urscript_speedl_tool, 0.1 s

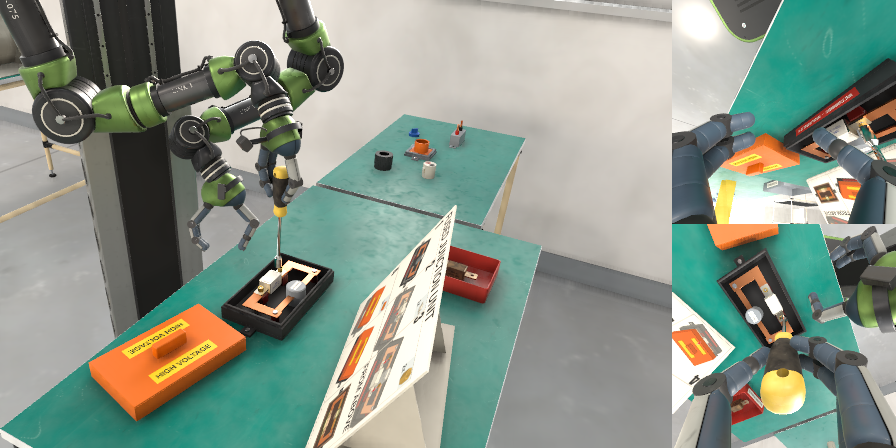R -82 460 931, -1 100 4, -66 -3 75, 22, tips 0 -22 145, 12 15 145, -12 19 145. L -200 605 951, 3 91 -41, 100 0 7, 59, tips 0 39 137, 12 -38 138, -12 -37 138. Base. Camera 685, 3 49 87, 100 -6 0

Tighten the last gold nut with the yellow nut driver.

speedl(in_tool([0.003, -0.002, -0.009, 0.02, -0.07, 1.89]), a=5) # right
rq_move(242) # right
set_thumb([0.000, 0.000, 0.000]) # right
set_index([0.000, 0.000, 0.000]) # right
set_middle([0.000, 0.000, 0.000]) # right
speedl(in_tool([0.000, 0.000, 0.000, 0.00, 0.00, 0.00]), a=5) # left
rq_move(135) # left
set_thumb([0.000, 0.000, 0.000]) # left
set_index([0.000, 0.000, 0.000]) # left
set_middle([0.000, 0.000, 0.000]) # left
set_base([0.000, 0.000, 0.00])
